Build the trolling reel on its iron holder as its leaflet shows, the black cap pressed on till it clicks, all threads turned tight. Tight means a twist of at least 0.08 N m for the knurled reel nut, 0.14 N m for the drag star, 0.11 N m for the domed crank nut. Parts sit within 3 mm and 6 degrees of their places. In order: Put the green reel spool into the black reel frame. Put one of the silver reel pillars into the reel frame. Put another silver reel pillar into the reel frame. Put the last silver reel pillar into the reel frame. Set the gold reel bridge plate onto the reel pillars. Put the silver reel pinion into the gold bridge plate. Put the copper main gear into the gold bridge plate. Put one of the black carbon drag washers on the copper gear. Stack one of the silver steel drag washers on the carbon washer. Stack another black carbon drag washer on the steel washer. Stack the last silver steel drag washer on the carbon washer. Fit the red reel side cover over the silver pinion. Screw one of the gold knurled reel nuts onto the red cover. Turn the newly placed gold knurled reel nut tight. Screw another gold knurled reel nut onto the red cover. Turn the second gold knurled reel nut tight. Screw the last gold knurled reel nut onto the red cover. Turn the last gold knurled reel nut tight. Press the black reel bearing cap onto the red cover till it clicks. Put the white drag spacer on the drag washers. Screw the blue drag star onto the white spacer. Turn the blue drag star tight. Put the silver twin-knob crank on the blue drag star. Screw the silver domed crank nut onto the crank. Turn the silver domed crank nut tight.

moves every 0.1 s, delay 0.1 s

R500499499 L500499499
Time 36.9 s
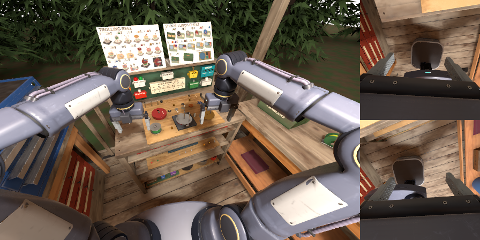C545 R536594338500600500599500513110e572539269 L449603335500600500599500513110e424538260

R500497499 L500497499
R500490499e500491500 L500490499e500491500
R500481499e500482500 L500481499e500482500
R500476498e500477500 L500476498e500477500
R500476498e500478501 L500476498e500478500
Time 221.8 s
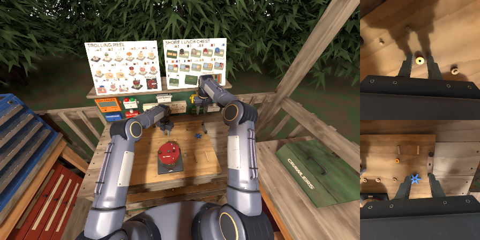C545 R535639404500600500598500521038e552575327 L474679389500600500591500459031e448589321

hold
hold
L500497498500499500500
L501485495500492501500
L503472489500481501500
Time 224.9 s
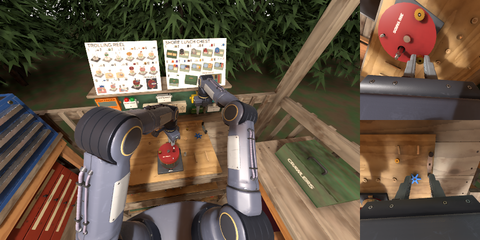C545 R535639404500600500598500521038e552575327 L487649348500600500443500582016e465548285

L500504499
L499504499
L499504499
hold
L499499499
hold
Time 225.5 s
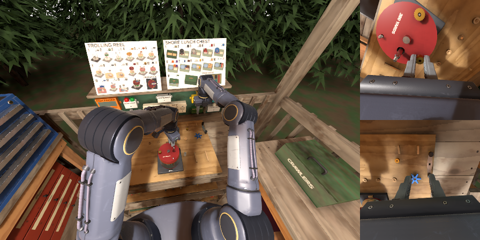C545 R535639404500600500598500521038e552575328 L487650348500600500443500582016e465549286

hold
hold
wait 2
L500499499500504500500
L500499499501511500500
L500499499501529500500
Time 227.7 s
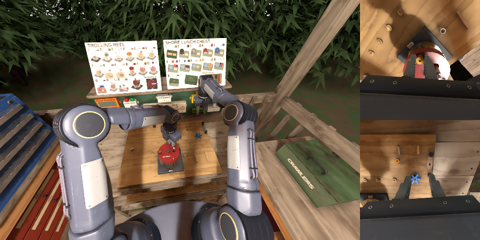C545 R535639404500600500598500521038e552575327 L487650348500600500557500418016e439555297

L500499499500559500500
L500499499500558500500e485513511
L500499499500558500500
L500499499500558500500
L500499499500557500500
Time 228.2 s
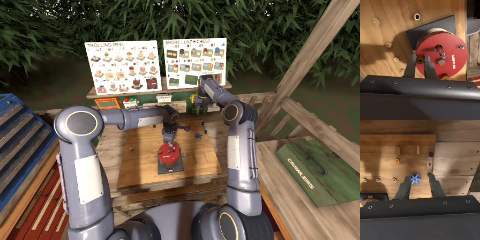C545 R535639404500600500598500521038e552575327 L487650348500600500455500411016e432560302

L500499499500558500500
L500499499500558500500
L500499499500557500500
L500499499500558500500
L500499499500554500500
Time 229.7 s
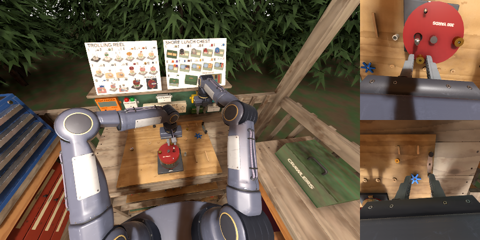C545 R535639404500600500598500521038e552575327 L487651348500600500406500466025e427565305

L500499498500443500500
L500499499500442500500
L500499499500442500500
L500499499500441500500
L500499498500441500500
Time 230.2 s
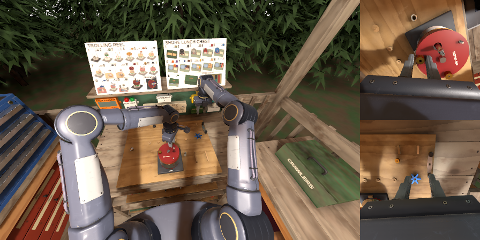C545 R535639404501600500598500521038e552575327 L487651348500600500483500402025e434559301

L499499498500441500500
L499499499500443500500
L500500499500442500500
L500500499500443500500
L499499499500441500500e512495495
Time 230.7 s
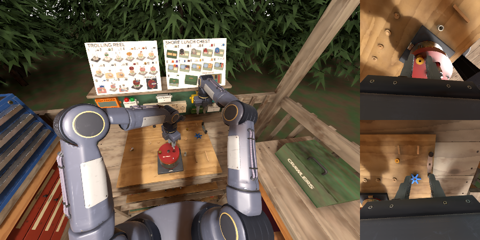C545 R535639404500600500598500521038e552575327 L487651348500600500578500437025e441554296

L499499499500441500500
L499499499500442500500
L500499499500441500500
L500499499500443500500
L500499499500442500500
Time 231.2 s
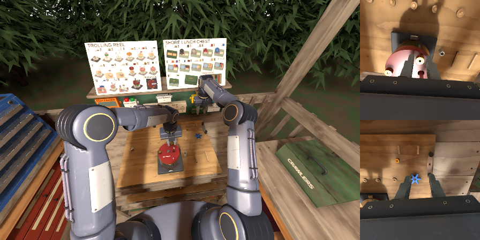C545 R535639404500600500598500521038e552575327 L487651348500600500593500537025e449551292

L499499499500441500500
L499500499500442500500
L500500499500443500500
L500499498500442500500
L499499499501442500500
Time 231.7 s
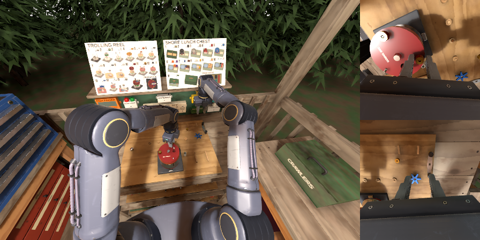C545 R535639404500600500598500521038e552575327 L487651348500600500512500599025e459549288

L499500499500443500500
L500500499500446500500
L500499499500465500500
hold
L499499499500498500500
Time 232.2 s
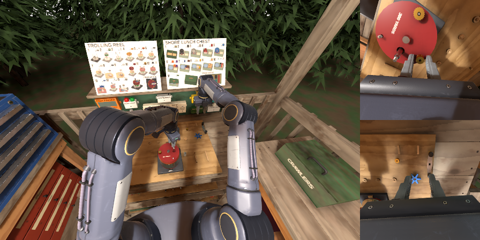C545 R535639404500600500598500521038e552575327 L487651348500600500443500582025e466549285

hold
L499499499500501500475
L499499499500504500500
L499499499501511500500
L499500498501529500500
L499500499500547500500
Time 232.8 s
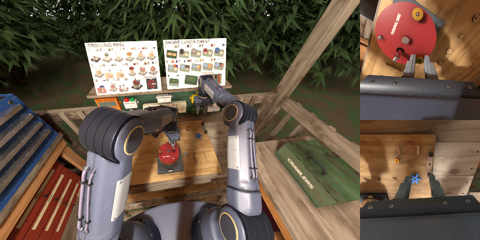C545 R535639404500600500598500521038e552575327 L487651348500600500453500588016e464549286

L499500499500556500500
L499500499500558500500
L499500499500557500500e478504510
L499500499500558500500
L499500499500559500500
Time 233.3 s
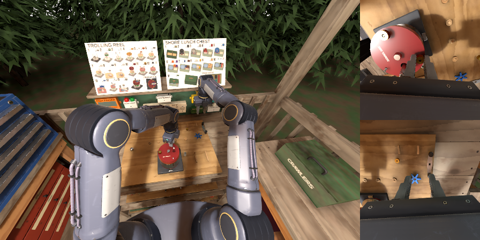C545 R535639404500600500598500521038e552575328 L487650348500600500551500586016e453550290

L499500500500558500500
L499500500500559500500
L499500500500558500500
L500500500500558500500
L500500500500559500500
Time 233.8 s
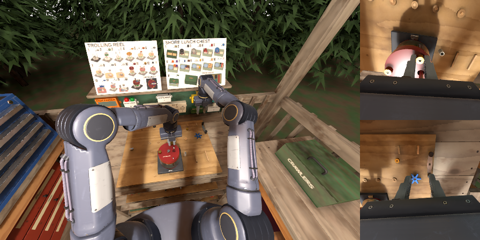C545 R535639404500600500598500521038e552575328 L487650348500600500600500498016e445552295

L500500500500559500500
L500500500500559499500
L500500500500557499500
L500500499500557500500
L500500499500558500500
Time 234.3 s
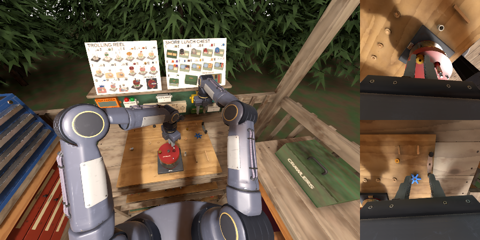C545 R535639404500600500598500521038e552575328 L487650348500600499547499412016e437556299

L500500499500558500500
L500500499500558499500
L500500499500559499500
L500500499500559500500e486514510
L500500499500558500500
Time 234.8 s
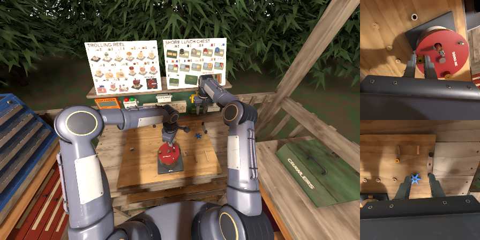C545 R535639404500600500598500521038e552575327 L487650348500600500446500416016e431561303

L500500499500559500500
L500500499500557500500
L500500499500557500500
L500500499500554500500
L500500499500534500500
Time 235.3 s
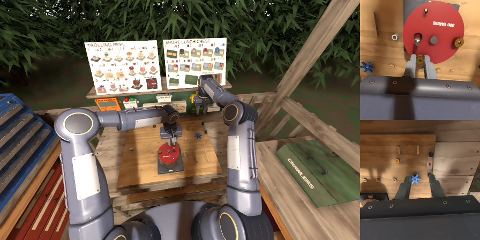C545 R535639404500600500598500521038e552575327 L487650348499600500400499496016e426566306

L500500499500513500500
hold
hold
L499500499500496500510
L499500499500489500509
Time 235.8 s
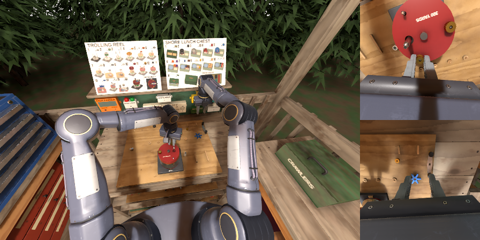C545 R535639404500600500598500521038e552575327 L487650348499600500403499526016e425568307

L499500498500470500500
L500500498500453500500
L500500498500444500500e508491496
L500498499500442500500
L499499499500442500500
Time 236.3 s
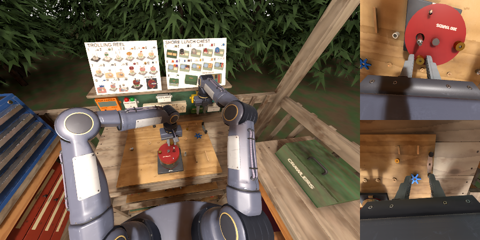C545 R535639404500600500598500521038e552575327 L487651348500600500410500457025e428564304

L500499499500441500500
L500499499500443500500
L500499499501442500500
L500499499500442500500
L500499499500441500500
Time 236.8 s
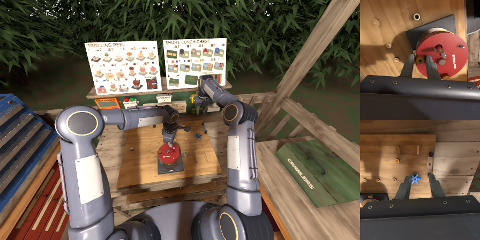C545 R535639404501600500598500521038e552575327 L487651348500600500493500400025e435558300

L499499499500441500500
L499499499500442500500
L499499499500441500500
L500499499500441500500
L500500498500442500500
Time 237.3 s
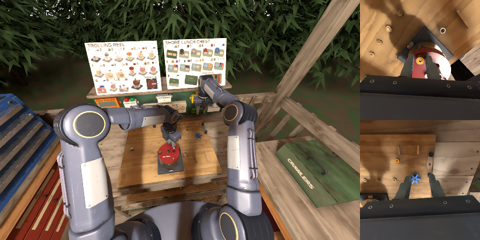C545 R535639404500600500598500521038e552575327 L487651348500600500584500446025e442553296

L500500499500441500500
L499499499500442500500e513497495
L499499499500443500500
L499499499500443500500
L500499499500442500500
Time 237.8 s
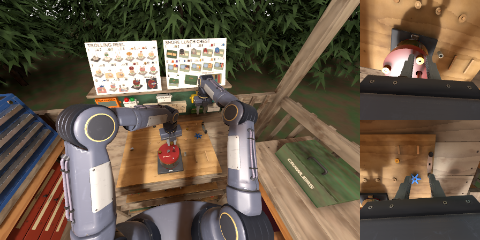C545 R535639404501600500598500521038e552575327 L487651348500600500588500547025e450550292

L500499499500442500500
L500500499500441500500
L499500499500441500500
L499499499500442500500
L499499498500443501500
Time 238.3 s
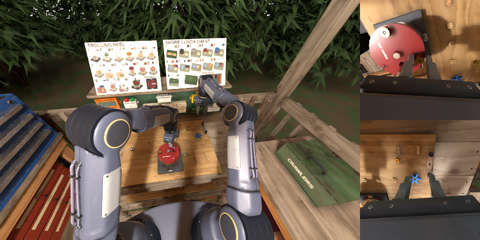C545 R535639404500600500598500521038e552575327 L487651348500600500502500600025e460549288

L500499498500445501500
L500499499501465500500
hold
L499500499500498500500
hold
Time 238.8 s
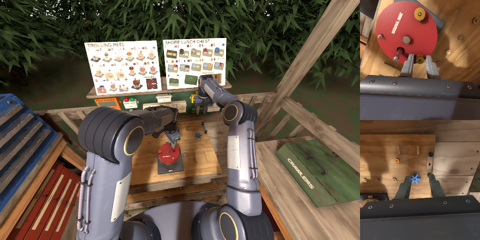C545 R535639404500600500598500521038e552575327 L487650348500600500443500582025e466549285

hold
L499499499500504500475
L499499499500512500500
L500499499500530500500
L500499499500547500500
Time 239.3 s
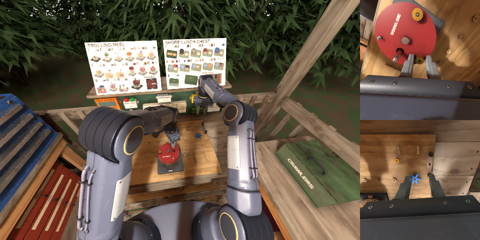C545 R535639404500600500598500521038e552575327 L487651348500600500454500589017e464549286

L499499499500556499500
L499499499500559499500
L499499499500557500500
L499499499500558500500
L500499499500559500500
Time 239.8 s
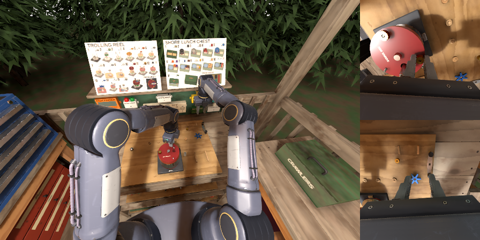C545 R535639404500600500598500521038e552575327 L487651348500600500550500586016e454550290

L500499499500558500500e479506511
L500499499500558499500
L500499499500559499500
L500499499500559500500
L500499499500557500500
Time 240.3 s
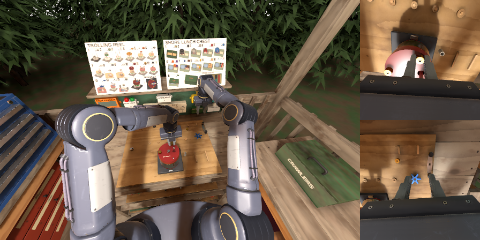C545 R535639404500600500598500521038e552575327 L487651348500600500600500497016e444552295

L500500499500557500500
L500500499500558500500
L500500499500559500500
L500499499500558500500
L500500499500559500500
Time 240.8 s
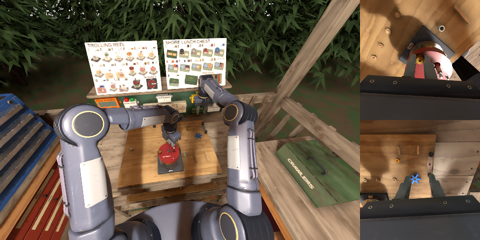C545 R535639404500600500598500521038e552575327 L487651348500600500547500412016e437556299

L500500499500559500500
L500500499499558500500
L500499499499558500500
L500500499500558500500
L500500499500558499500
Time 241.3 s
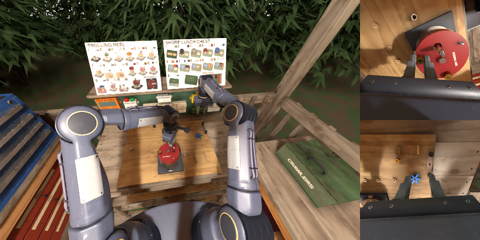C545 R535639404500600500598500521038e552575327 L487651348499600500446499416016e431561303

L500500499500559499500
L500500499500559500500e487515510
L500500499500557500500
L500500499500554500500
L500499499500534500500
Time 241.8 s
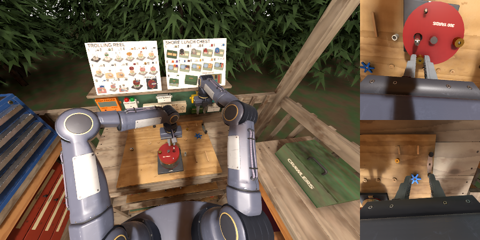C545 R535639404500600500598500521038e552575327 L487651348499600500400499506016e425568307

L500499499500514500500
hold
hold
L500499499500495500510
L500499499500488500509
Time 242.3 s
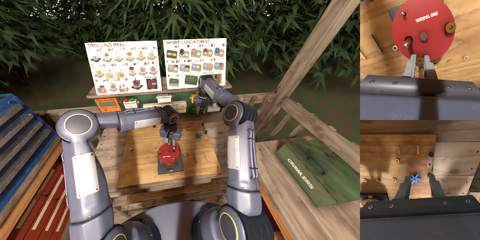C545 R535639404500600500598500521038e552575327 L487651348499600500403499526016e424569307

L500499499500471500500
L500500499500453500500
L499499499500444500500
L499499499501443500500
L499499499500441500500
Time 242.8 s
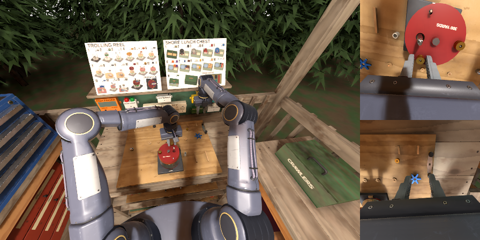C545 R535640404500600500598500521038e552575327 L487651348500600500410499457025e429563304

L500499498500441500500e510492495
L500499499500441500500
L500499499500442500500
L499499499500442500500
L500500499500441500500
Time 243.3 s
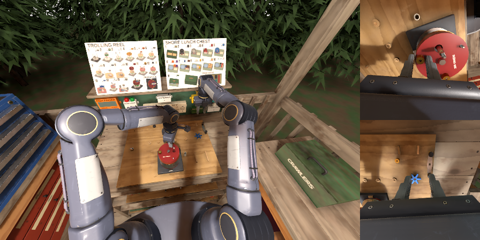C545 R535639404501600500598500521038e552575327 L487651348500600499493499400025e434558300

L500500499500441500500
L500499499500442500500
L499499498500441500500
L499499498500443500500
L499499499500442500500
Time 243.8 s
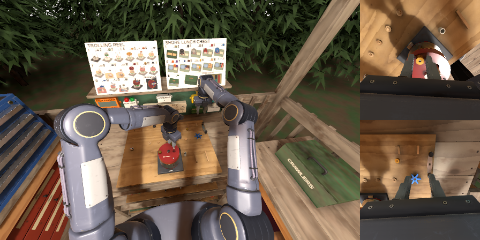C545 R535639404500600500598500521038e552575327 L487651348501600500584499446025e442553296

L500499499500441500500
L500499499500441500500
L500499499500442500500
L500500499500441500500
L499500499500442500500e515498495
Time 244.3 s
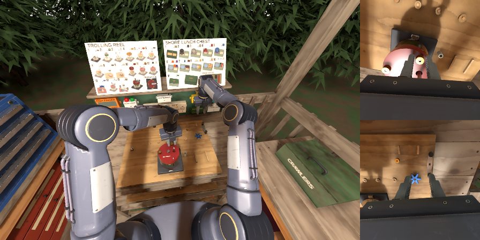C545 R535639404500600500598500521038e552575327 L487651348501600500588499547025e451550292

L499499499500442500500
L499499499500441500500
L500499499500441500500
L500500499500443500500
L499500499500443501500
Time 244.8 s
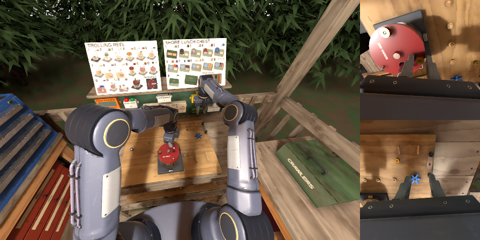C545 R535639404500600500598500521038e552575327 L487651348500600500501500600025e460549288

L499499499500446500500
L500499499501466500500
L499499498500487500500
hold
L499499499500500500500
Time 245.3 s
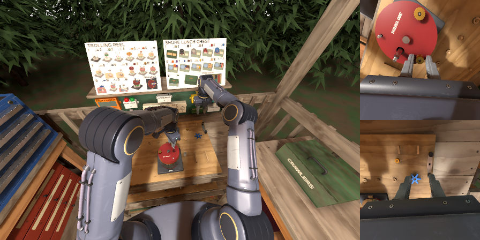C545 R535639404500600500598500521038e552575327 L486651348500600500443500582025e465549286

hold
L500500499501501500475
L500500499500504500500
L500499499500511500500
L499499499500529500500
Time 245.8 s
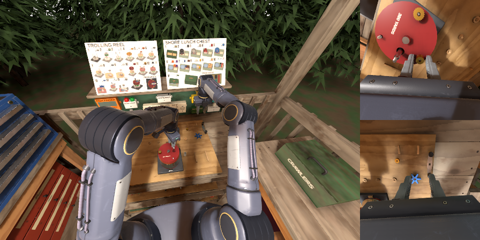C545 R535639404500600500598500521038e552575327 L487651348500600500449500586017e465549286

L499499499500547500500
L499499499500556500500
L499499499500559500500
L499499499500559499500
L499499499500558499500
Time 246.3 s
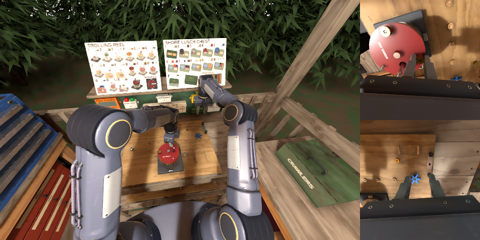C545 R535639404500600500598500521038e552575327 L487651348500600500541500591016e456549290

L499499500500558500500
L499499500500558500500e479506511
L499499500500559500500
L499499500500559500500
L499499500500558500500
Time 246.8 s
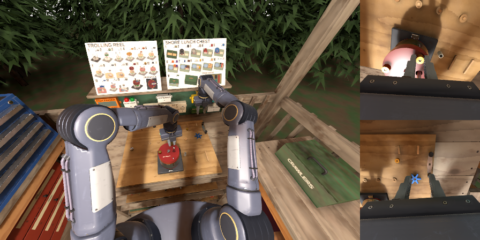C545 R535639404500600500598500521038e552575328 L487651348500600500600500508016e446552294

L500499500500557499500
L500499500500559499500
L500499500500557499500
L500499500500558500500
L500499500500559500500
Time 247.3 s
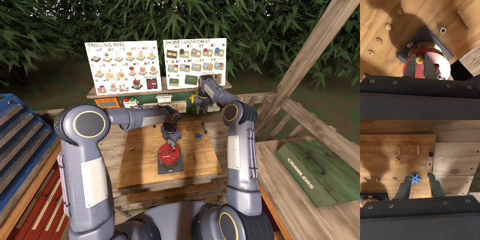C545 R535639404500600500598500521038e552575327 L487651348500600499557500418016e438556298

L501499500500559499500
L501499499500559499500
L501499499500557499500
L501499499500559499500
L501499499500558499500
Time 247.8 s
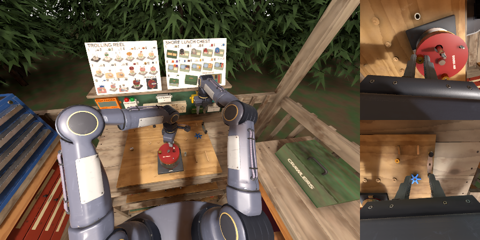C545 R535639404500600500598500521038e552575327 L487651348500600499455499411016e432561302

L500499499500558500500
L500499498500559500500e487515509
L500499498500558500500
L500499498500557499500
L500499498500555499500
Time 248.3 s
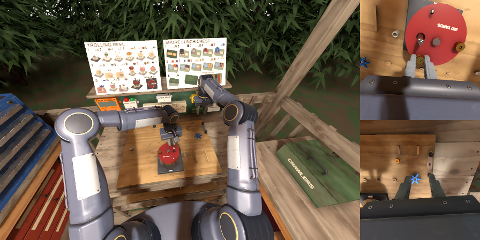C545 R535639404500600500598500521038e552575327 L487651348500600500400500496016e425567306

L500499498500534500500
L500499498500513500500
hold
hold
L499499498500496500510
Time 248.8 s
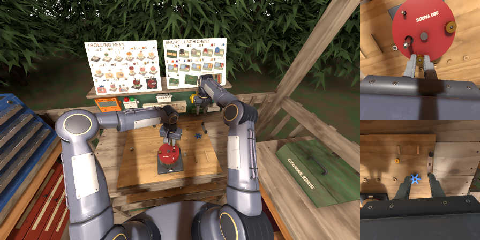C545 R535639404500600500598500521038e552575327 L487651348500600500404500526016e424569307

L499499498500489500509
L499499498500470500500
L499499498500452500500
L500499499500443500500
L500500499500442500500
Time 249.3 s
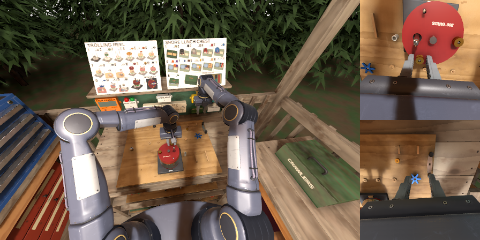C545 R535639404500600500598500521038e552575327 L487651348500600500406500467026e427565305

L500500499500441500500e510492496
L499499499500441500500
L499499499500441500500
L500499499500443500500
L500499499500442500500
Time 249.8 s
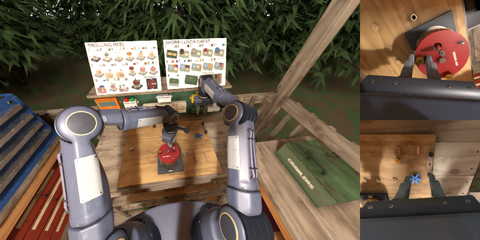C545 R535639404501600500598500521038e552575327 L487651348500600500483500401025e433559301

L500499499500442500500
L499499499500441500500
L500499499500441500500
L500500499500442500500
L500499499500443500500
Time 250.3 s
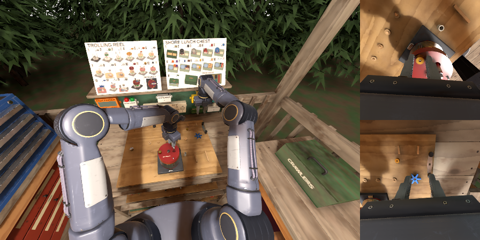C545 R535639404501600500598500521038e552575327 L487651348500600500578500438025e441554297

L499499499500442500500
L499499499500442500500
L500499499500442500500
L500499499500441500500
L500499499500441500500e515496495
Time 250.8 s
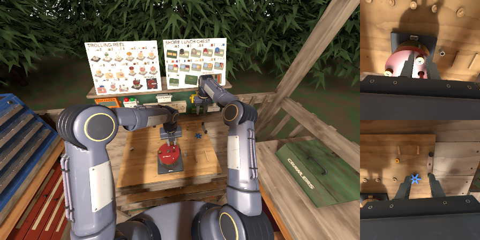C545 R535639404500600500598500521038e552575327 L487651348500600500593500537025e449551293

L499500498500442500500
L499500498500442500500
L500500499500441500500
L500499499500442501500
L499499499500443501500
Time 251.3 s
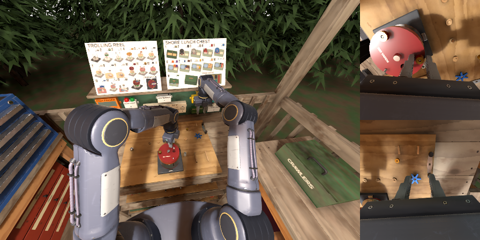C545 R535640404500600500598500521038e552575327 L487651348500600500512500599025e458549289

L499499499501442500500
L499499499501447500500
L500499499500466500500
L500500499500487500500
L499500499
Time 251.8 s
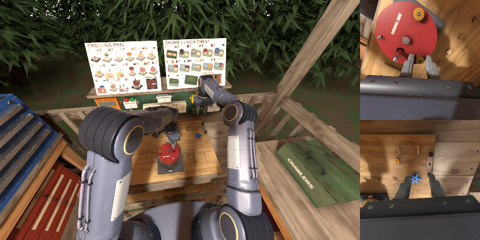C545 R535640404500600500598500521038e552575327 L487651348500600500443500582025e466549286

hold
L499499499500501500475
L500499499500504500500
L500499499500511500500
L499499499500529500500
L499500499500547500500
